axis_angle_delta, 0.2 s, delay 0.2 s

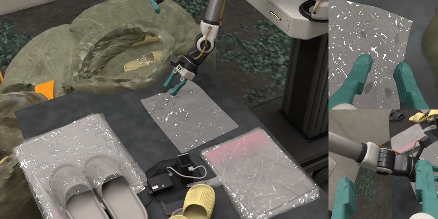R 458 -131 984, -10 99 -10, 96 7 -28, 72. L 538 43 763, 69 2 -72, 4 -100 0, 27. Camera 1084 1234 1885, -29 -67 -68, -90 43 -4

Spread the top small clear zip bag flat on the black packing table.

right position: -0.1 0.0 0.0; rotation: -0.58 -0.78 -0.23 0.1
left position: -1.4 4.2 8.2; rotation: 0.05 -1.00 -0.02 4.6; gripper: 7.2
